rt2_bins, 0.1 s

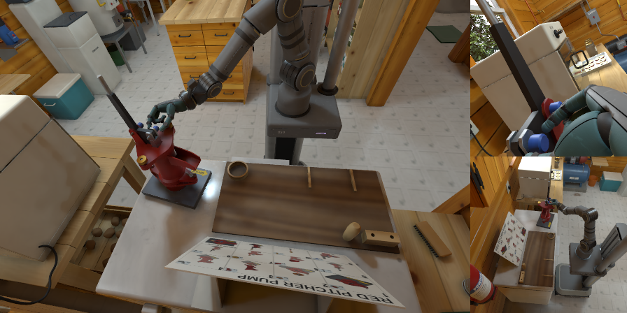R 400 -426 282, 95 -18 -25, -18 -98 0, 17, tips 13 18 104, 13 60 105, 6 36 56. Base. Camera 846 -90 722, -61 -15 -78, -13 99 -9

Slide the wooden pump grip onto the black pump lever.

0 125 128 128 128 128 128 199 128 128 128 128 128 128 128 129 129 128 128 128
